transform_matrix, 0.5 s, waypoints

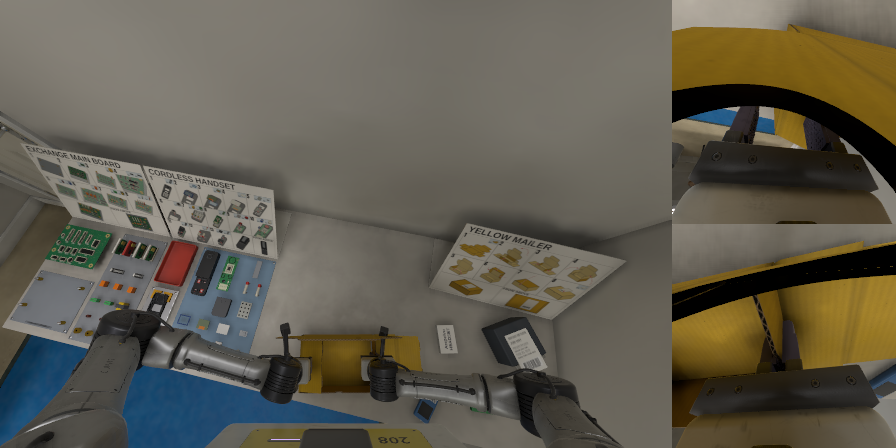R 104 -121 24, 14 0 -99, 0 -100 0, 3. L 102 108 108, 2 -7 -100, 0 -100 7, 56. Base. Head 0 69. Camera 216 0 921, 36 0 -93, 0 -100 0
right matrix: 0.991 0.000 0.136 0.104 0.000 -1.000 0.001 -0.121 0.136 -0.001 -0.991 0.024; gripper: 0.003
left matrix: 1.000 0.002 0.019 0.102 0.004 -0.997 -0.075 0.108 0.019 0.075 -0.997 0.108; gripper: 0.056
base: 0.000 0.000 0.000
head: 0.001 1.199

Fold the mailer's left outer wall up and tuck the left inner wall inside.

right matrix: 0.990 0.000 0.144 0.104 -0.001 -1.000 0.003 -0.120 0.144 -0.003 -0.990 0.023; gripper: 0.000
left matrix: 0.997 -0.001 0.072 0.101 -0.001 -1.000 0.000 0.104 0.072 0.000 -0.997 0.033
head: 0.003 1.197
